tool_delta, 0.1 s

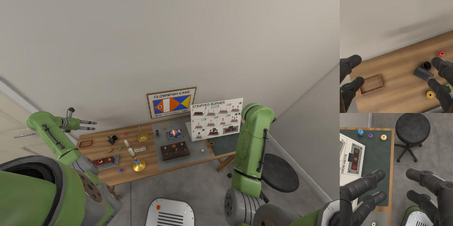R 436 528 302, 49 86 14, 28 -1 -96, 28, tips 18 -23 147, 18 22 146, -18 23 146, -18 -23 146. L -556 610 439, 4 84 53, 99 3 -13, 100, tips 18 58 147, 18 -58 147, -18 -58 147, -18 58 147. Base. Camera 830, 0 75 67, 100 0 0

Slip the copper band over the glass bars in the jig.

R500500500500500500501t500499500i500500500m500500500r500500500 L478442509507498489501t500500500i500500500m500500500r500501500 B500500500
